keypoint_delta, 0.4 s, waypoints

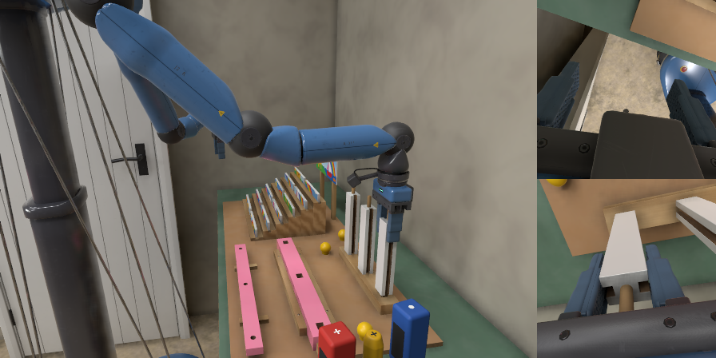R 272 369 743, 0 100 0, -14 0 99, 40. L -232 339 1520, 0 100 0, 30 0 -96, 94. Base. Camera 581, -1 29 96, 100 3 0

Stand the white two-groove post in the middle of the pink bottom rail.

R448467520503499511506499491 L500500500 B500500500
